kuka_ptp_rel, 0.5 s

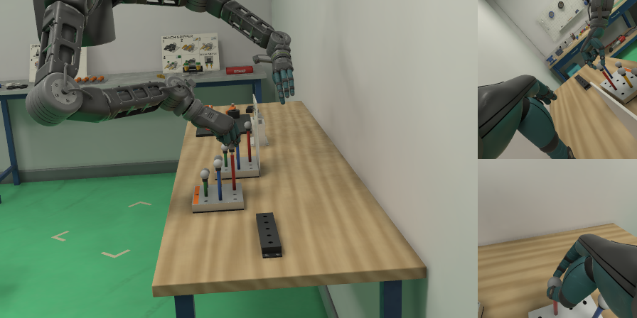R joints -12 45 -35 127 -12 -57 106, 409 -172 165, 29 46 -84, 84 -55 -1, 8, tips 16 30 124, 16 61 125, 7 45 63, -10 42 56. L joints 86 30 -120 69 -7 43 71, 582 61 243, 7 -35 -93, 7 94 -34, 96, tips 15 12 123, 21 -106 124, 4 -106 125, -13 -107 122. Torso joints 552. Camera 398 -1870 585, 2 96 -27, 100 -3 -6

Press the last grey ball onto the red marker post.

R: PTP_REL {A1 -0.11, A2 -0.34, A3 -0.12, A4 -0.81, A5 -0.46, A6 0.67, A7 0.14}
R: GRIP(0.0)
